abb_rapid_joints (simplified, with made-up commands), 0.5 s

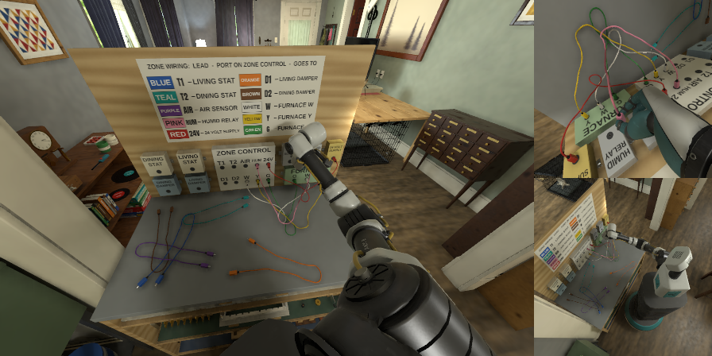R joints 27 49 90 33 -93 -86, 472 -606 1092, 20 -79 -57, 38 60 -70, 0, tips 15 40 123, 17 62 125, 6 45 63, -10 43 56, -22 42 51. Torso joints 440. Base. Head -38 39. Camera 60 -58 1554, 61 -47 -63, -61 -79 0
MoveAbsJ [26.8,48.8,90.3,32.8,-93.1,-86.2], v10, fine, tool0;
g_MoveTo 0.0;
Set_thumb [15.4,39.9,123.1];
Set_index [16.8,62.3,124.8];
Set_middle [6.2,45.2,62.5];
Set_ring [-10.1,43.1,55.7];
Set_little [-21.9,41.7,50.8];
Set_torso [440.3];
Set_base [0.0,0.0,0.0];
Set_head [-37.6,39.1];

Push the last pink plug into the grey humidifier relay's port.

MoveAbsJ [34.8,46.0,68.0,30.0,-81.2,-101.4], v200, fine, tool0;
Set_thumb [16.8,54.5,117.5];
Set_index [18.9,45.4,119.1];
Set_ring [-10.3,43.4,55.4];
Set_little [-21.3,41.1,50.9];
Set_base [-0.1,0.0,0.0];
Set_head [-37.7,39.1];
